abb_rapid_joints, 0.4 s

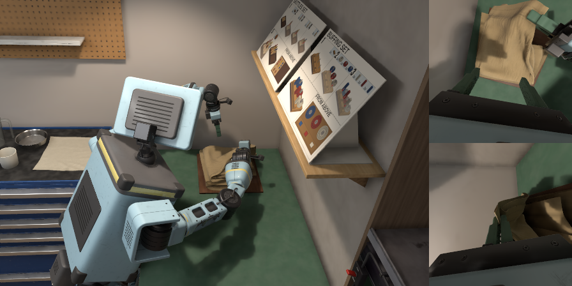R joints 105 -10 -75 46 -130 20 97, 724 212 161, 65 71 -28, -3 -35 -94, 4. L joints 133 48 -83 85 92 -98 19, 592 311 242, 20 -4 -98, -32 -95 -3, 86. Torso joints 376. Base. Camera -190 -1099 1241, 40 73 -56, 89 -45 4
T_ROB_R: MoveAbsJ [105.2,-9.8,-74.7,46.5,-130.3,20.2,96.7], vmax, fine, tool0;
T_ROB_R: g_MoveTo 4.0;
T_ROB_L: MoveAbsJ [132.7,48.1,-82.7,85.5,92.4,-97.6,19.2], vmax, fine, tool0;
T_ROB_L: g_MoveTo 85.8;
Set_torso [376.4];
Set_base [0.0,0.0,0.0];

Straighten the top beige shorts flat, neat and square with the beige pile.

T_ROB_R: MoveAbsJ [105.2,-9.8,-74.8,46.1,-128.5,20.2,96.1], vmax, fine, tool0;
T_ROB_R: g_MoveTo 0.0;
T_ROB_L: MoveAbsJ [132.4,46.2,-85.0,80.5,90.4,-93.1,16.3], vmax, fine, tool0;
T_ROB_L: g_MoveTo 49.6;
Set_torso [374.7];
Set_base [0.0,-0.1,0.0];
